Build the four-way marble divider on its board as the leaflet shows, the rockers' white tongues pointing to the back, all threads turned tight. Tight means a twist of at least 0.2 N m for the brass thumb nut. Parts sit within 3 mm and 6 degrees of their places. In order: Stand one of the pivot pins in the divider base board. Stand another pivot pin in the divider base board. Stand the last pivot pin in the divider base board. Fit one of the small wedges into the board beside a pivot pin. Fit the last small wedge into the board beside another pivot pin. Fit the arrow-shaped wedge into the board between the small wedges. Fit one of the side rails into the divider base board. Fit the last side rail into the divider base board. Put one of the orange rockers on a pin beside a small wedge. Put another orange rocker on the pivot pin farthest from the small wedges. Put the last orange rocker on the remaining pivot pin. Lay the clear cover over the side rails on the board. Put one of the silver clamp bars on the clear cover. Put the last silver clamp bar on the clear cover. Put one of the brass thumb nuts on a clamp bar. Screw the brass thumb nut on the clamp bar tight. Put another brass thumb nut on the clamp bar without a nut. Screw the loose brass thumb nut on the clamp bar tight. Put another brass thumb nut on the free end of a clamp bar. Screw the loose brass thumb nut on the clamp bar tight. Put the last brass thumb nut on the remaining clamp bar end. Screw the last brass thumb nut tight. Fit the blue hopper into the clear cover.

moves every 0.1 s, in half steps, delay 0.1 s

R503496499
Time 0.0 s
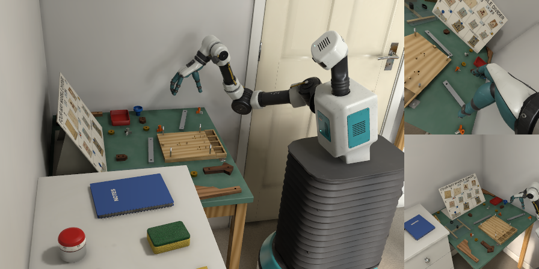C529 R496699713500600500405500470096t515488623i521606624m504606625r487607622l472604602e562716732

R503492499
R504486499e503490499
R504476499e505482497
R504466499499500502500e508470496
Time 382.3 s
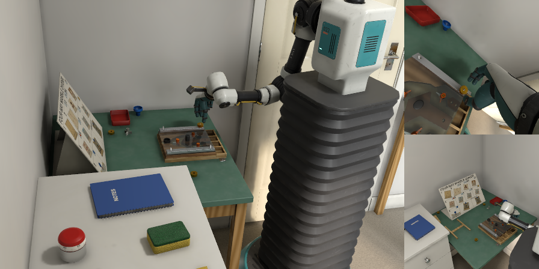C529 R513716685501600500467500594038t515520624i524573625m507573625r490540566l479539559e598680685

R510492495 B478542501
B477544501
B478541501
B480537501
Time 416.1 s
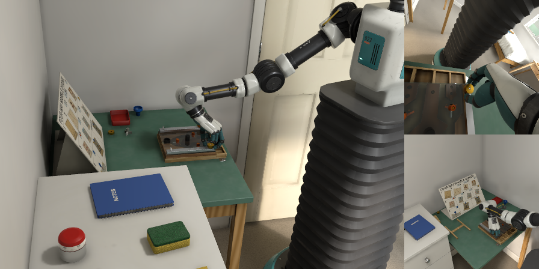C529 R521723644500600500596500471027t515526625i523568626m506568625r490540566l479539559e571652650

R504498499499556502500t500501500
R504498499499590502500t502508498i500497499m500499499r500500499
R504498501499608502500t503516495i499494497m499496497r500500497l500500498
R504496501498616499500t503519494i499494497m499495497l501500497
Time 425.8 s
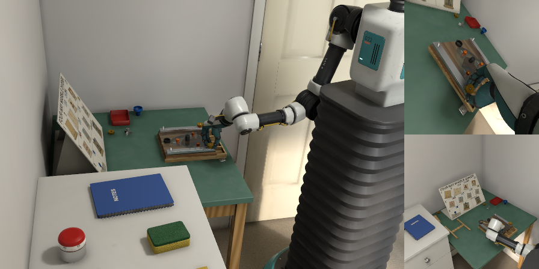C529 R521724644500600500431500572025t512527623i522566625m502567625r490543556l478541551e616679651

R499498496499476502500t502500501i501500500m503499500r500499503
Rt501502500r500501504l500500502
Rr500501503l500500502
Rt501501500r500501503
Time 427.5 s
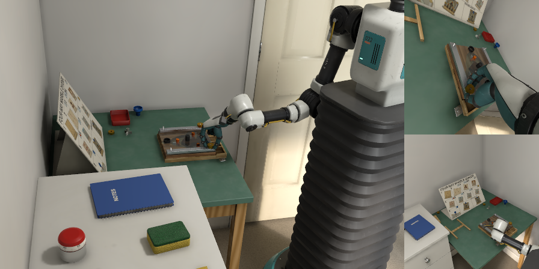C529 R521724644499600500415499553022t515527624i523565625m506565625r490540566l478539559e619680656

Rt500501500i500501500m500499500
Rt501518496i499493498m500492497r500500499l501500499
Rt503533488i498486495m499484493r500500497l501500497
Rt503532487i498485494
Rt503531487i498484494m499483492r500500497l501500497
R500498500r500500497l501501497
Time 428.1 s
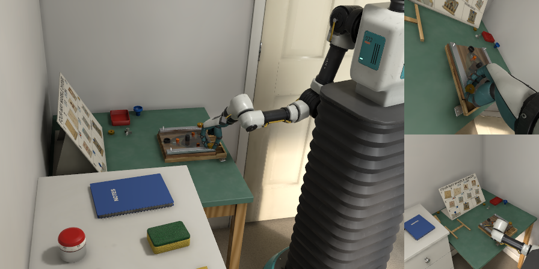C529 R521724644499600500415499553018t516530624i523563625m506563625r490540564l479539557e619680656

Rt503534484i497482493m500481491r500500497
Rt503538481i497481492m500479490r500500497l500500498
Rt503541478i497479491m499478488r500500497l500500498
Rl500500498
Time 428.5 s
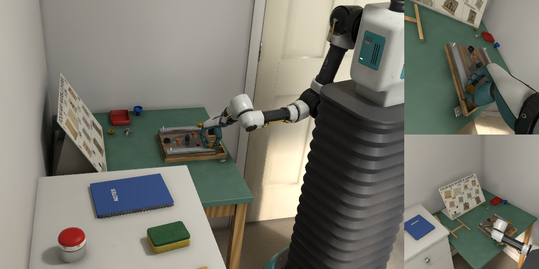C529 R521724644499600500415499553017t518530624i524562625m509563625r490540560l479540554e619680656

R501498496500502500500m496478489r500501498l500501498
R500496500500508500500i494482492
R500496500500514500500t500538481i494485494m497478489l500501499
R501496498500522500500t500540480m494479490r499501499l500501499
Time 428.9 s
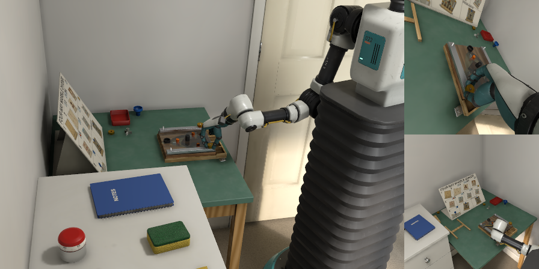C529 R521724644499600500417499556016t519530624i525560624m511563625r491541557l479541552e619680655

R503498499500530500500t501542477i496481492m494478488
R504498501500540500500t503541478m496477488r499501499
R505498504501546498500r500502499
R505498504501548498500
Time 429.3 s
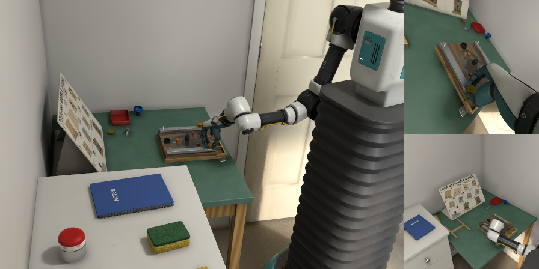C529 R521724643499600500432500573015t513531624i523560624m505564625r490542556l478541551e616679651

R508498507501548498500
R511496506501538498500t511541479i498484493m501475487
R511496506503522499500
hold
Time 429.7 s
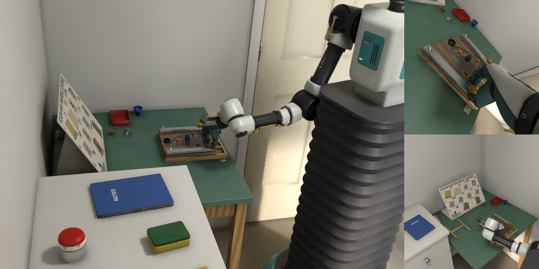C529 R520724643499600500454500589014t508532623i524557624m505565626r490543556l478541551e610677646

Rt514541478i496487494m499474486
hold
R509498505501506498500
R511498506501524498500t515541478i497486494
R513498506501540498500
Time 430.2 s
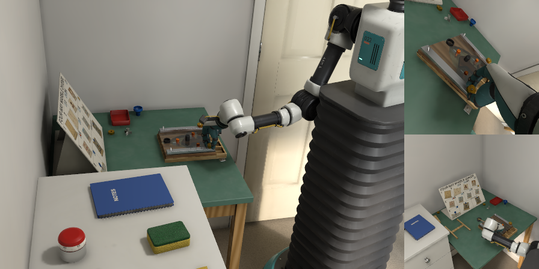C529 R520724643499600500456499590015t508531623i523557624m506565626r490543556l478541551e609677645

R513496506501534498500
Rt517541478m499473486
hold
R513496504501504498500
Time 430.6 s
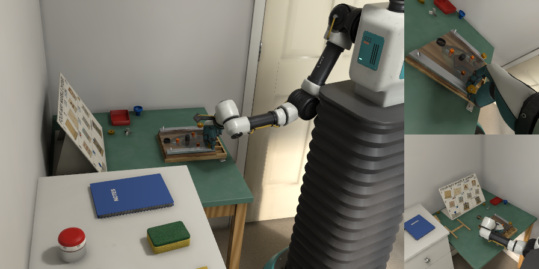C529 R520724643499600500472500596014t508532623i524557624m506565626r490543556l478541551e606675643

Rt517541477i495483492m501476487
R508496502501498498500t509523492i497491496m501488494
R505496504501488498500t499500500i500499500m500501500
R506494502500468500500t499498500i501501500m499502500
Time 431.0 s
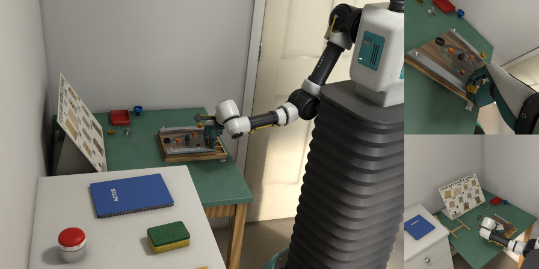C529 R521724644500600500472500596015t511532623i525560625m504563625r490543556l478541551e606675643

R506496502500440500500t499496500i500503500m499504500
R504496501500420500500t501494500i500507500m500507500r500499502l500499501
R502498501500412500500t503494500i499507500m502506500r500497503l500498505
R499496497500430500500t504497500i498506500m502502500r500498506
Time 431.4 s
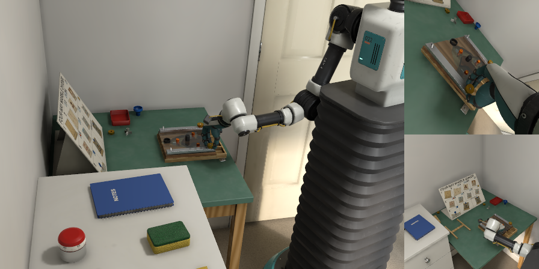C529 R521724644500600500440500580024t510527624i526564625m503567625r490543556l478541551e613678649

R501496496500462500500i498502501m502499500r500499504
R501496496499488502500t502501501l501500502
Ri500499500r500500502l501500502
R501498498
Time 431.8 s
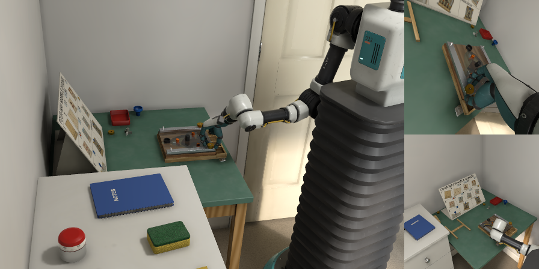C529 R521724644500600500418500557031t514524624i524569626m506569625r490540562l478539556e618680654

R501498498500500500500t501505500i500494500m500495500r500500504l500500503
R500498500t501506500i500495500
R500498500t500506500i500495500m500495500
Rt500501500i500494500m500494500
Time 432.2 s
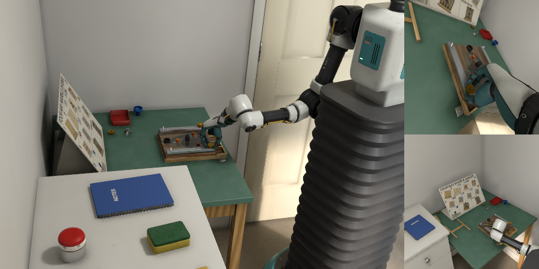C529 R521724644500600500418500557023t515527625i524565626m506566626r490540565l478539559e618680654

R501498498t500502499i500499499m500499499
Rt502519494i498492497m500492496r500500499l501500499
Rt504536485i497485494m500485492r500500497l501500497
R501498498500502500500t506545476i496479491m499479489
R500496500500504500500t506543477i497479491r500500497
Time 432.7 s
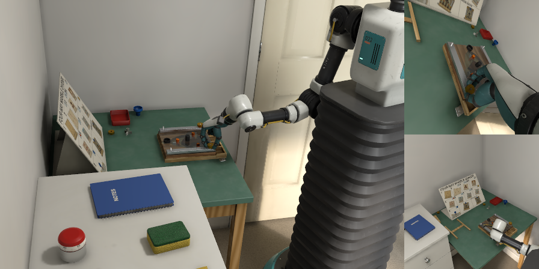C529 R521724644500600500418500557018t515529624i524562625m506563625r490540565l479539558e618680654

R500496500500510500500t505542478i497478491r500500497l500500498
R501496503502518501500t502539479m501479489l500500498
R503496505502528501500t501538480i497484493m502478489r500500497l500501498
R504496506503536499500r500500497l501501498
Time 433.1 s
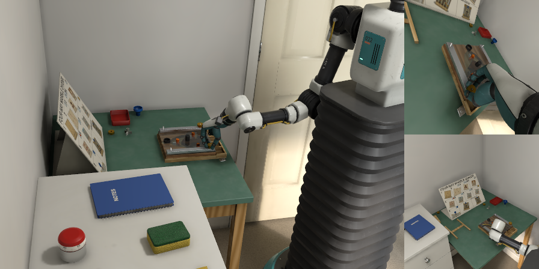C529 R521724643500600499422500562011t518534623i523557624m501563625r490540561l479539555e617679653

R506496508501546498500t501538479i497487494m506478488l500501498
R508496509501550498500i497489495r500501498l500501498
R508496509503550499500
R508498509503546499500
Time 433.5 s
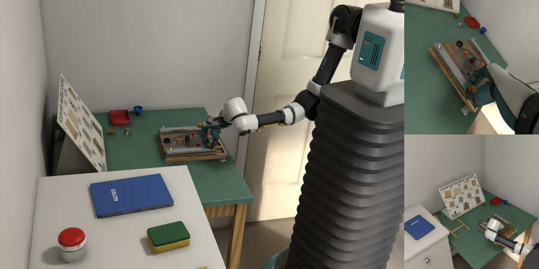C529 R520724643500600499442501581012t515533623i524555623m506565625r490540558l479541553e612678648

R508496509502532501500m497474487r499501499l500501499
R510496509
Rt508538479i497492496m496473486r500501499
hold
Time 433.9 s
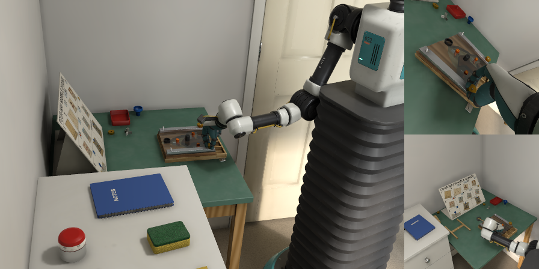C529 R520724643499600499460500592011t511534623i524553623m510567625r490542557l478542552e608676644

hold
R510496509503492499500t504521492i498496498m498485494
R511494510503478499500t501500500i501500500m501500500
R511494510501454498500t500498500i501502500m501502500
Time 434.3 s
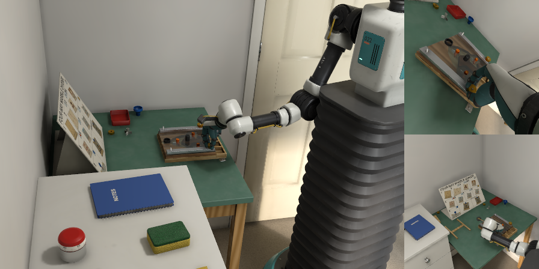C529 R520724643499600500458500591012t511533623i524553623m508567626r490542556l478542551e609676645

R510496509501430498500t499497500i500504500m502504500
R506496506503416499500t499493500i499509501m500506500r500499502l500499501
R505496504502416501500t501494500i499512501m499503500r500497503l500498505
R504496501502444501500t502495501i498512502m498498500r500499506l500499503
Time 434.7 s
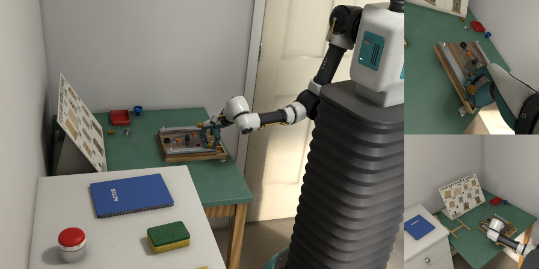C529 R521724643500600500425501566023t512527624i526559624m509571626r490542557l478542551e616679652

R501496498499474502500t502499500r500499504l501498503
Ri499502501m499497500r500499503l501498503
Rt501502500i500498500r500500502l501499504
Ri500498500r500500502
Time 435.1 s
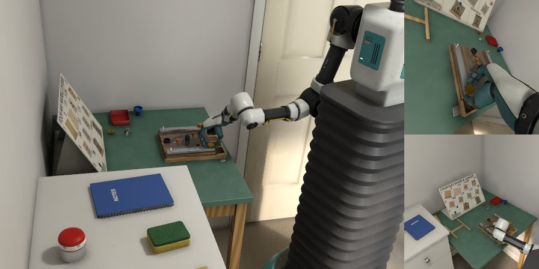C529 R521724644500600500411500545031t514524624i524571625m507569626r490540562l479539556e620680658

R503498499r500500502
Rt500504500i500495500m499494500r500500502l500500501
R504500501
Rt500504500i500495500m500494500
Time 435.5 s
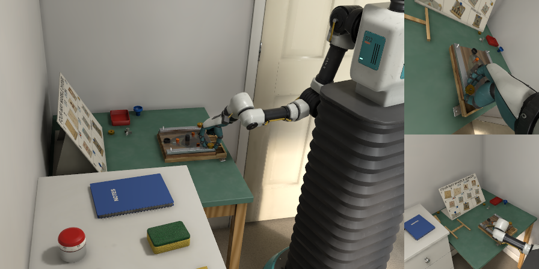C529 R521724644500600500411500545027t515526624i524568626m507567626r490539565l479539559e620680658

Rt500499500i500495500m500499499
Ri500497500
Rt501516496i499492498m499490496r500501499l500500499
Rt503530489i497486494m499484493r500500497l500500497
R503498499500502500500t503527490l501500497
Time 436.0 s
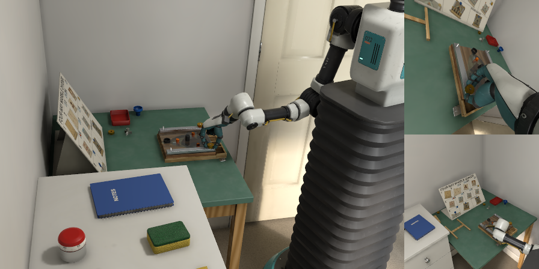C529 R521724644500600500411500545020t515528624i524563626m506564625r490540565l479539559e620680658

R503498499500506500500t504530488i497485494m500484493r500500497
R503496499500512500500t505533486i497483494m500482492r500500497l501501497
R502496501500518500500t506537482i497481492m500480490
R502498501500528500500t507540479i497479491m499478488r500500497l500500498
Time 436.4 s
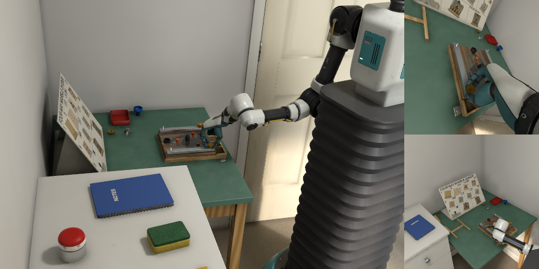C529 R521724644500600500412500548017t514530624i524562625m506563625r491540562l479539556e620680657

R502498501500536500500r499500497l500500498
R503498499503544499500t507538481i495481492m497479489l500500498
R502496501503548499500t509537481m499478489r500501498l500501498
R503496503500550500500t512539479m498477488
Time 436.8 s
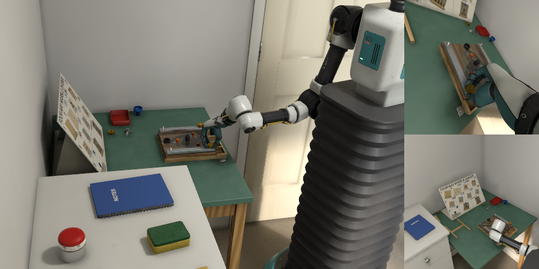C529 R521724644500600500425500567015t510531623i526560625m507563625r490540558l479540553e617679652

R504496501500544500500i496480491l500501499
R504496499500530500500t514540479r499501499l500501499
hold
Rt519540479m495476488r499501499
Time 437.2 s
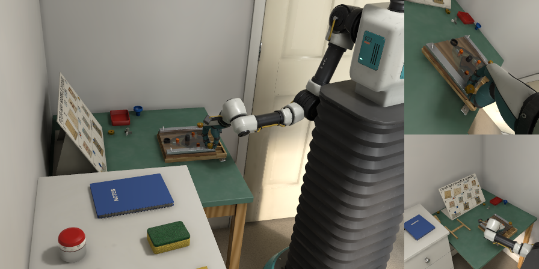C529 R521724644499600500447500585016t506531623i522561625m510563625r490541557l478541551e612678647

hold
hold
R506496502501522498500t521541478m501478488r500502499
R502496501501540498500i498478490m502484491
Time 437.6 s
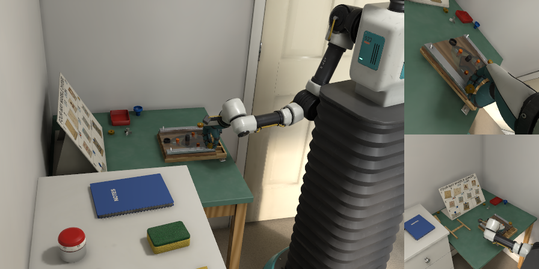C529 R521724644499600500448500585014t508532623i522562625m503559624r490542556l478541551e612678647

R501496498500536500500
Ri498477490m503487493
hold
hold
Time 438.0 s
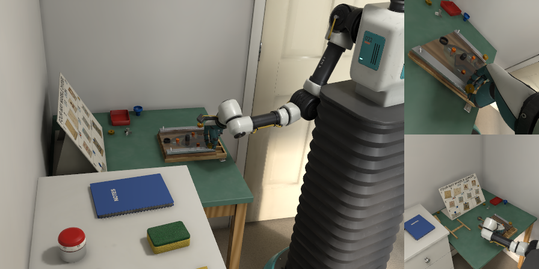C529 R521724644500600500465500594013t508532623i523562625m502558623r490543555l478541551e608676644

Rt520540478i495477490m502485492
R498496499500512500500
R496496499501534498500
R490494497500538500500
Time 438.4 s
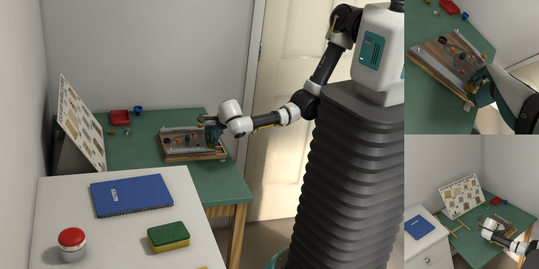C529 R522724644500600500467500594013t511532623i518563625m505556623r490543555l478541551e608676644

R487494496499524502500i503475490m500491495
Rt508535481i504479492m500495498
hold
Rt508535481i504477491m500494498
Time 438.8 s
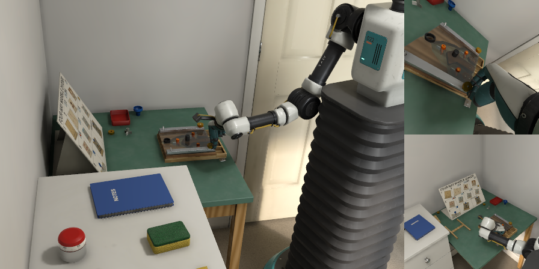C529 R524725644501600500484500599002t512537622i516562625m505547618r490543555l478541551e604674642

Rt508526488i502480493
R486488498t503509497i501494499m501498499
R492484498t501499500i500502500m501501499
R492478498t501497500i499504500m501503500
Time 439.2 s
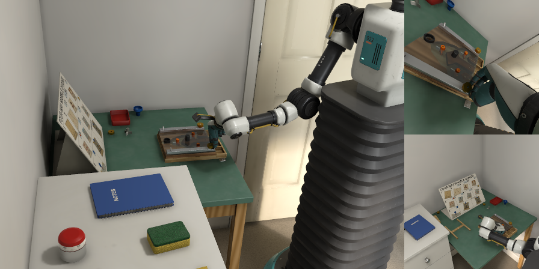C529 R524724645501600500485500599001t509538621i517562625m503547619r490543555l478541551e604674642

R493472496t501496499i499505499m500505500
R497476497t505491501i501508500m500514504r500498504l500500503
R501486496t505490503i503507501m500515505l500499503
Rt504493503i505501501m502513505r500498507l501498506
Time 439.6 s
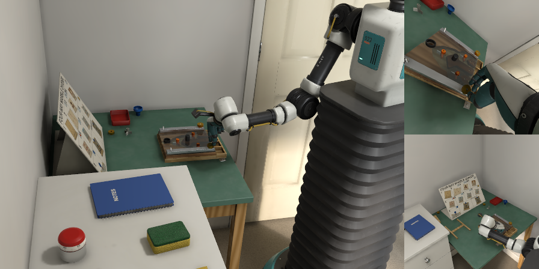C529 R522721644500600500484500599014t510532621i517568625m504554620r490543556l478541551e604674642

R503494499i505497500m502508502r500500504l500499504
Rm502504501r500500502
Ri502499500r500500502l500500502
Rt501499500
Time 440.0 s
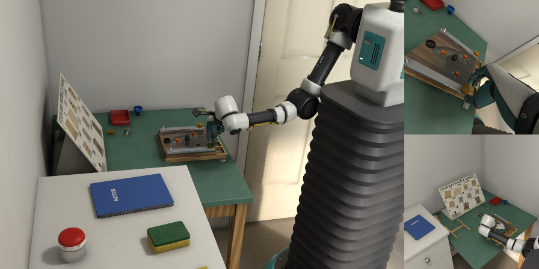C529 R522720644500600500484500599028t514525624i522569625m506568625r490541562l478540557e604674642

R501498498500496500500i501500500r500500502
R496498499500486500500m500501500r500500502l501500501
R496498499500462500500
R498496499500432500500r500499501
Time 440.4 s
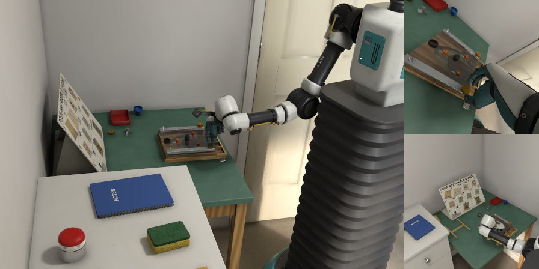C529 R522720644500600500478500598029t515524624i524569625m506569625r490541565l479540559e604675642

R503498499500408500500
R502496501499400502500
R502496501499398502500
R502496501499398502500
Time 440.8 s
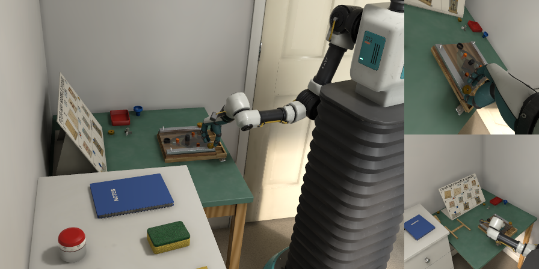C529 R521720644501600500426500567030t515524624i524569625m506569625r490540566l479540559e615679651

R503496499499398502500
R501496498499398502500
R501500496499420502500
R501510496500456500500
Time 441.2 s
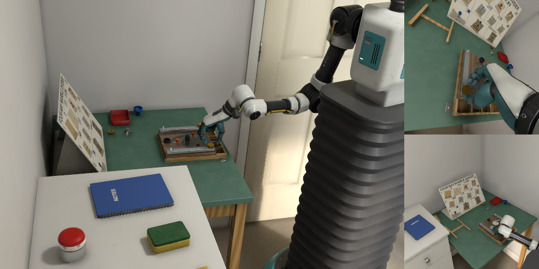C529 R521720644500600501400500504030t515524624i524569625m506569625r490540566l479540559e621679668

R502516494
R502516494498498499500
R501510496
hold
